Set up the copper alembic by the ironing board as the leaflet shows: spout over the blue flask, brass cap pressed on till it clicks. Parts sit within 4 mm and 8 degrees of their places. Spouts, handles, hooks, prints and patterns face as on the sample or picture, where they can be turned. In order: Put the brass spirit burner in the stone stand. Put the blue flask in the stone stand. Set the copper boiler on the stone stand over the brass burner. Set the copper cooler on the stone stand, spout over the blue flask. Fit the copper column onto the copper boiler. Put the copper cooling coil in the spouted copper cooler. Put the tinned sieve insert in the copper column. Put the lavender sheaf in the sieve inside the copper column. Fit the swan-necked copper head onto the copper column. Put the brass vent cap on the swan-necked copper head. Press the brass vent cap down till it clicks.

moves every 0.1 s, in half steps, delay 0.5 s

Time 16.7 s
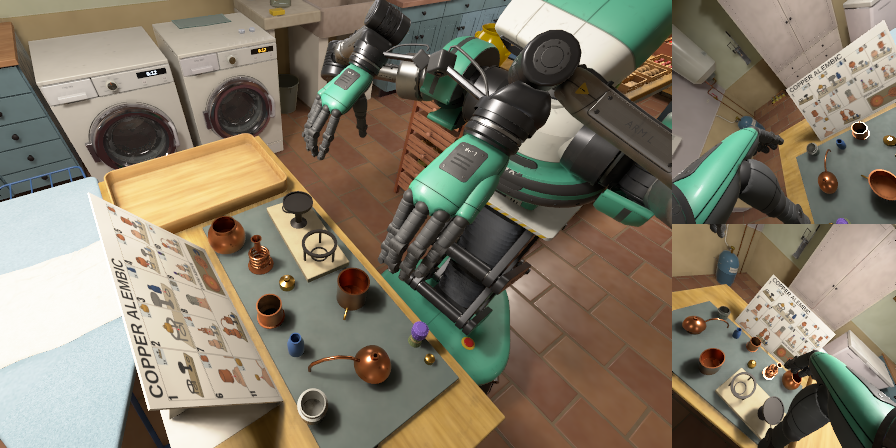C547 R506600397501600499424500435096t515488623i521606624m504606625r487607622l472604602e508598483 L530584323500600501575500566096t515512623i521394624m504394625r487393622l472396602e619565299

hold
Rm500498500
Ri498500500m500481499r500489501l500498501
Ri496500500m500456485r500458494l502476507
Ri495500500m502445462r502437467l506446496
Rm502458456r503449447l507439468
Ri498500500m502482469r502476456l505461455
Rr501496479l501489465
Rm500499494l500501483
Rm500500495r500500498
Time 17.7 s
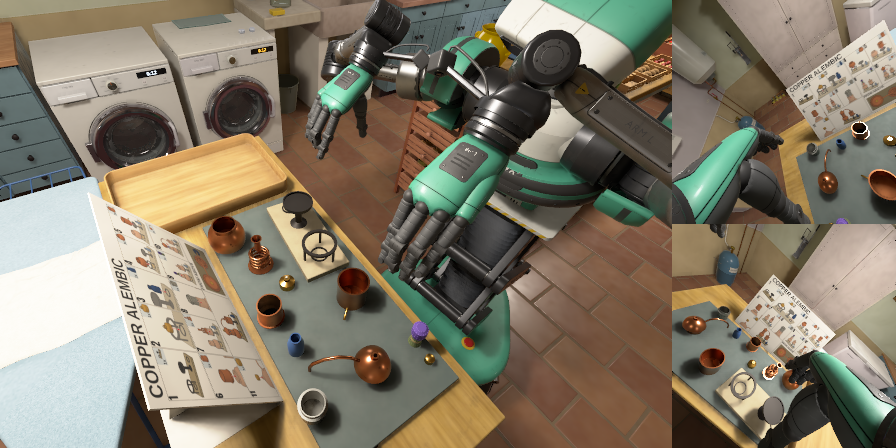C547 R506600397501600499424500435086t515488623i518605624m504573618r487578620l473590608e508598483 L530584323500600501575500566096t515512623i521394624m504394625r487393622l472396602e619565300

Rr500501496l501500497
Li501500500r500511501l500502501
Rr500500498 Li502500500m501500500r500542494l502524507
Rr500500499 Li502500500m502500500r502564467l506554496
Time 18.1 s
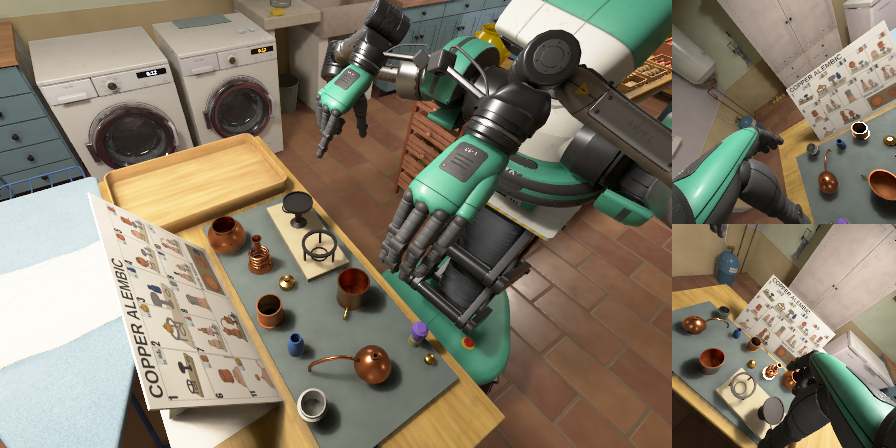C547 R506600397501600499424500435071t515488623i516605624m506544579r490539570l478539564e508598483 L530584323500600501575500566096t515512623i521394624m504394625r487393622l472396602e619565300

Lr503551448l507561468
Ll504538454
Li501500500r501504479l502512463
Ll500500483
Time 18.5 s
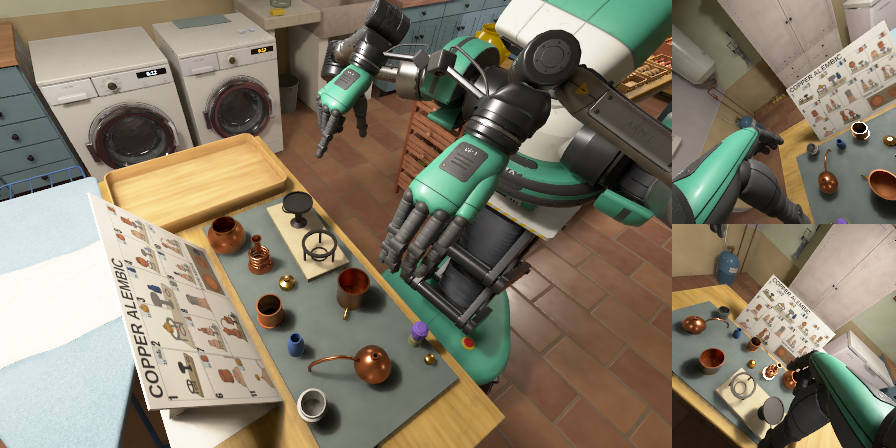C547 R506600397501600499424500435072t515488623i516605624m506544574r490540567l479539560e508598483 L530584323500600501575500566096t515512623i522394624m504394625r488400622l472398603e619565299

Lr500500495l501500494
R494506493500498500500t500506501i500495501
R487514481500494500500t500511501i500489501 Lr500500498
R475528464500488500500t500511501i500489501 Lr500499499
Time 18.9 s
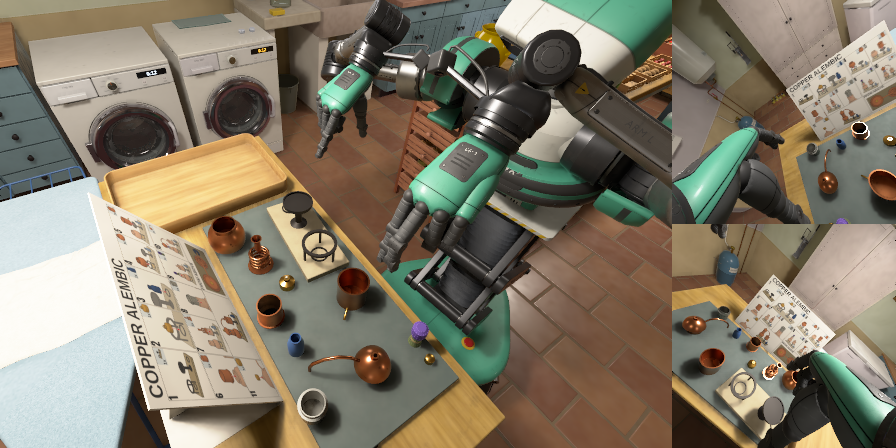C547 R506600397501600499424500435072t515488623i516605624m506544574r490540566l479539560e508598483 L530584323500600501575500566096t515512623i523394624m506394625r490460572l478462570e619565299

R463544447500480500500t500512500i500488500
R456556438500472500500t500513500i500487500
R452562436500466500500t500513500i500487500
R454564437500462500500t500513500i500487500
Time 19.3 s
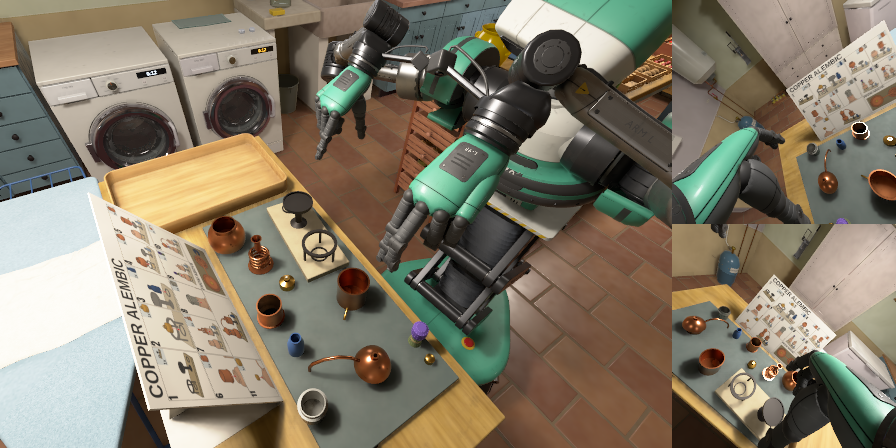C547 R505601396500600499425500434067t515491624i516602625m506544574r490540566l479539560e508598483 L530584323500600501575500566096t515512623i524395624m506394625r490460567l479461559e619565300

R456568438500460500500t500512500i500488500 L502498501
R457572441500460500500t500510500i500488500
R458576443500458500500t500509500i500490500
R462580449499458502500t500508500i499496500
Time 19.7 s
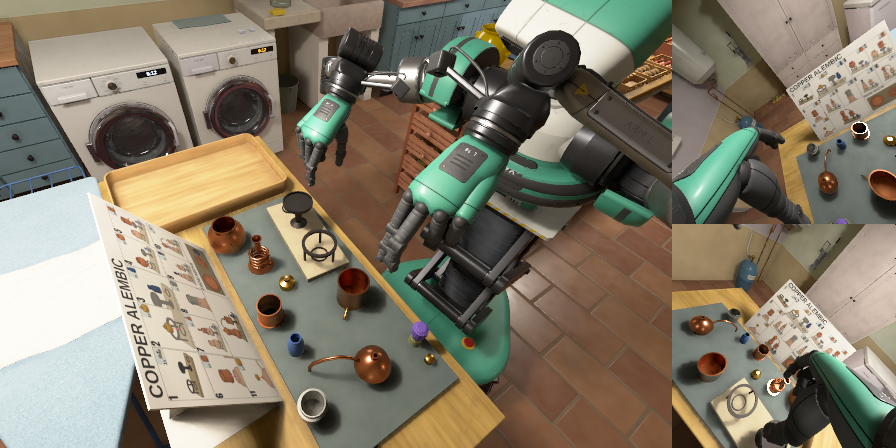C547 R497611384501600500437501422042t515507624i516585625m506544574r490540566l479539560e507604478 L530584323500600501575500566096t515512623i524395624m506394625r490460566l479461559e619565299

R466584454499462502500t500503500i499497500
R472586461500466500500t500503500
R477586469498470499500t500503499i500494499r500500499l500500499
R485574480497476501500t501513496i502486496m500500497r500500497l500500498
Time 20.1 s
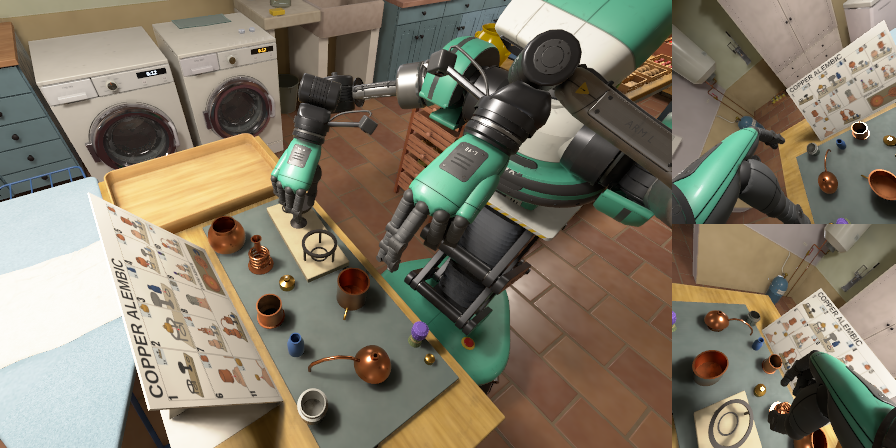C547 R487627371502600502463503407021t515521624i516570625m506544574r490540566l479539560e506612470 L530584323500600501575500566096t515512623i524395624m506394625r490460566l479461559e619565299

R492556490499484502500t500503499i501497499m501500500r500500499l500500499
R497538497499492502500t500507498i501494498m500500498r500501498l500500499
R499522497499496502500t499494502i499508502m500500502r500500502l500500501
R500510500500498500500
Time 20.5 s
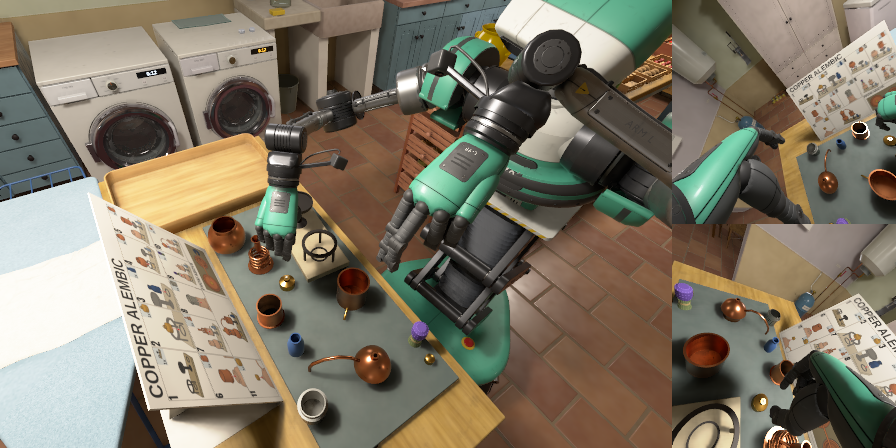C547 R480645362502600503490503401014t515526624i515567625m506544574r490540566l479539560e506619461 L530584323500600501575500566096t515512623i524395624m506394625r490460566l479461559e619565299

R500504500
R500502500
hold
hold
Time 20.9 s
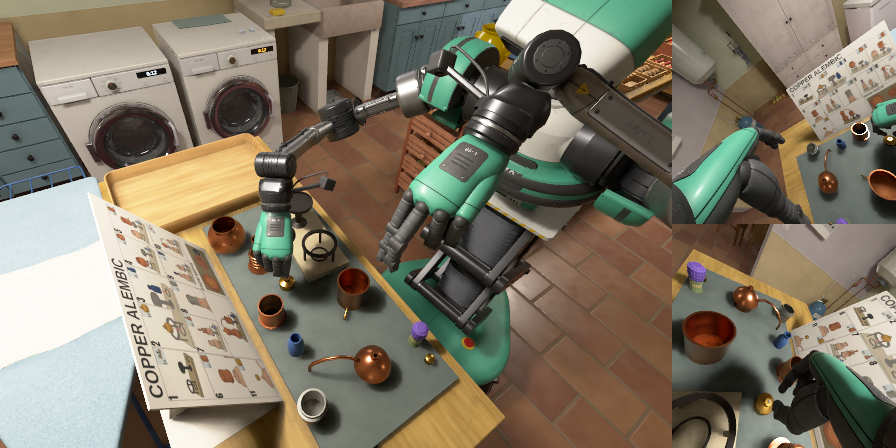C547 R479657360501600503501503400002t516534622i516558623m506544573r490540564l479539558e508623458 L530584323500600501575500566096t515512623i524395624m506394625r490460566l479461559e619565299

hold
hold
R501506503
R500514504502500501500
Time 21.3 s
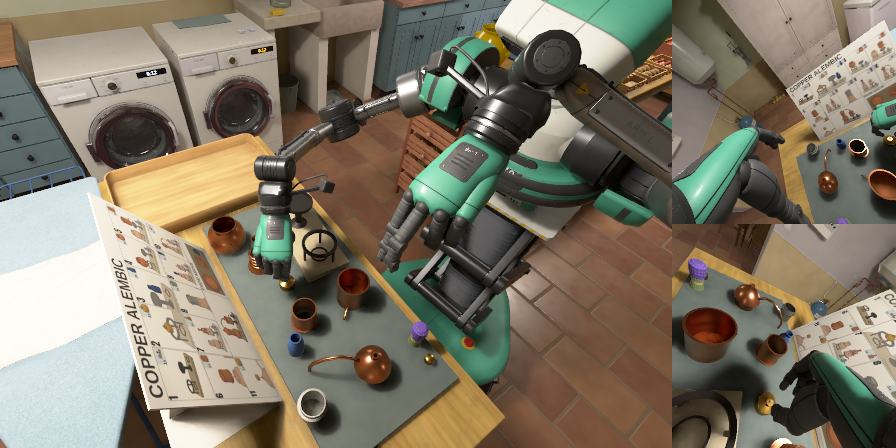C547 R479658360501600503501503400011t515528624i516565625m506544574r490540566l479539559e508624458 L530584323500600501575500566096t515512623i524395624m506394625r490460566l479461559e619565299

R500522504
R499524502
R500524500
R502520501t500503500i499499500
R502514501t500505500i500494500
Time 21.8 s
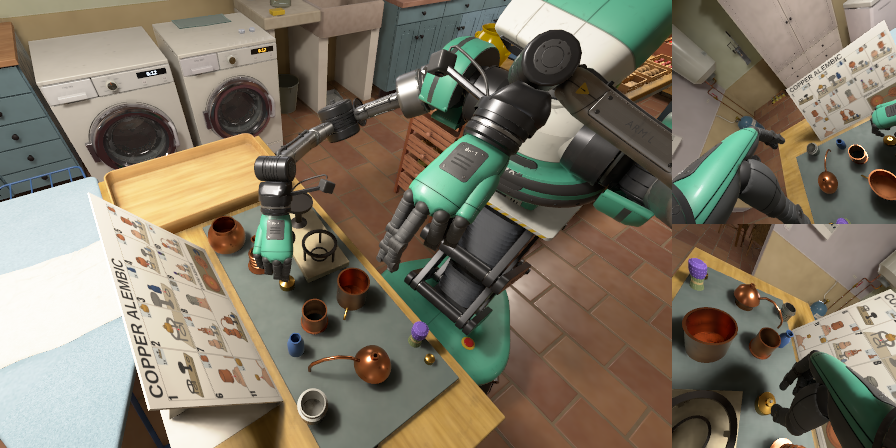C547 R479659360501600503501503400011t515528624i516565625m506544575r490540566l479539559e508624458 L530584323500600501575500566096t515512623i524395624m506394625r490460566l479461559e619565299

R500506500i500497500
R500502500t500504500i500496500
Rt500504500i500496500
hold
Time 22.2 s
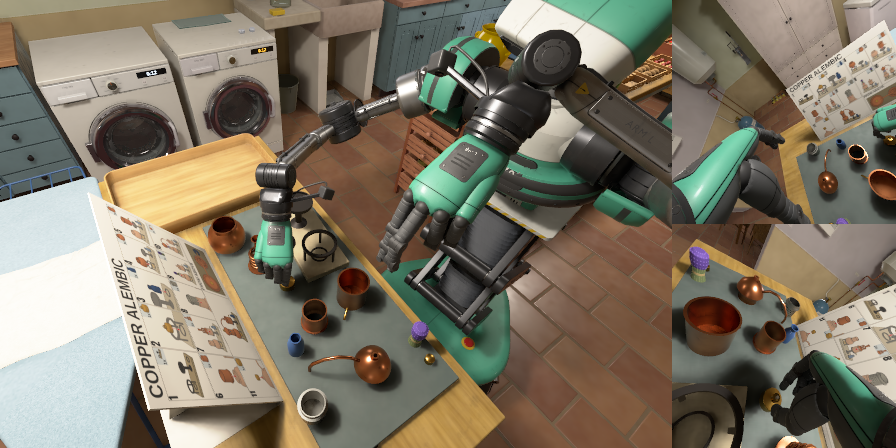C547 R479664360500600504501504400011t515528624i516565625m506544575r490540566l479539559e509626458 L530584323500600501575500566096t515512623i524395624m506394625r490460566l479461559e619565299

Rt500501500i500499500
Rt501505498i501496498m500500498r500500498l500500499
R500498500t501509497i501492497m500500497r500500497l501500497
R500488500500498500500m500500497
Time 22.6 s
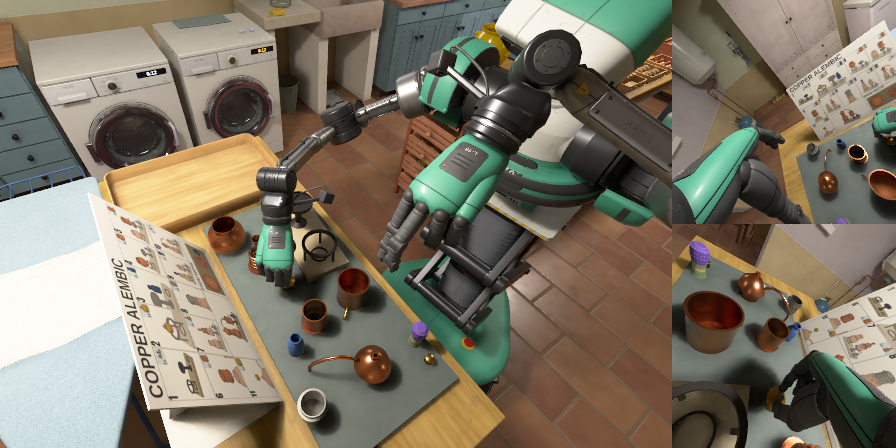C547 R479666360500600504501504400004t515533624i515561625m506544574r490540566l479539559e509626459 L530584323500600501575500566096t515512623i524395624m506394625r490460566l479461559e619565299

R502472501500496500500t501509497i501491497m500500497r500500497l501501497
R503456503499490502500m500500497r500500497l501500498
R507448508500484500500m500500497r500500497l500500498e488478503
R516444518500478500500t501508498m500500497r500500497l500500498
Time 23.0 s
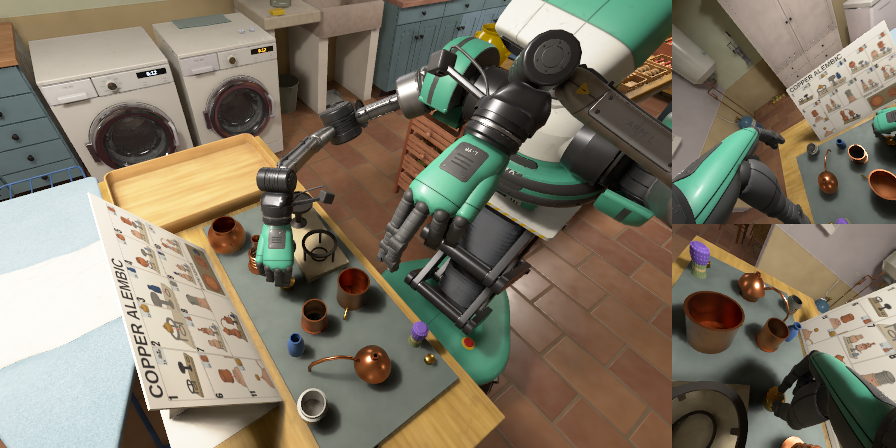C547 R479666361500600504501504400003t515534625i516560626m506544574r490540566l479539559e509626459 L530584323500600501575500566096t515512623i524395624m506394625r490460566l479461559e619565299

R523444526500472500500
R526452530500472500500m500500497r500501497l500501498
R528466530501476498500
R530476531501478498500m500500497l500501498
